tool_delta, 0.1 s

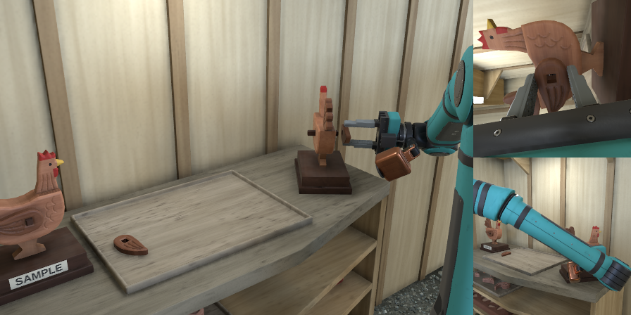R 278 438 1209, -99 -1 14, 0 100 8, 41. Camera 565, 0 38 92, 100 1 0

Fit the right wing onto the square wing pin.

R500500501500501500490
